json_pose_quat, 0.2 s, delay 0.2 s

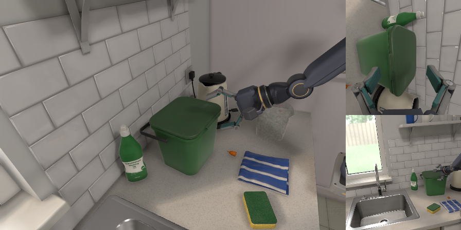R 513 139 1144, 84 30 -45, 46 4 88, 96. Camera 259 586 1477, 58 -61 -54, -76 -64 -10
{"arm": {"position": [0.513, 0.139, 1.144], "rotation": [0.274, 0.532, 0.666, 0.446], "gripper": 0.096}}

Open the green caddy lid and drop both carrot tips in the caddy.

{"arm": {"position": [0.532, 0.139, 1.140], "rotation": [0.279, 0.536, 0.663, 0.443]}}
